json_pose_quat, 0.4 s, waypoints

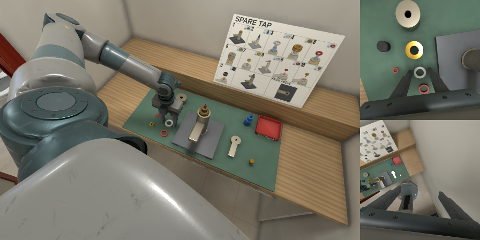R 463 -182 776, 4 -13 -99, -22 -97 12, 128. L 396 412 21, 0 0 -100, 33 -94 0, 56. Base. Head 44 56. Camera 105 52 719, 40 39 -83, 70 -72 0
{"right": {"position": [0.463, -0.182, 0.776], "rotation": [0.065, 0.991, -0.111, 0.027], "gripper": 0.128}, "left": {"position": [0.396, 0.412, 0.021], "rotation": [0.001, 0.986, 0.169, -0.001], "gripper": 0.056}, "base": [0.000, 0.000, 0.000], "head": [0.771, 0.972]}

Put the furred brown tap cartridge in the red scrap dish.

{"left": {"position": [0.409, 0.388, 0.167]}, "head": [0.769, 0.971]}
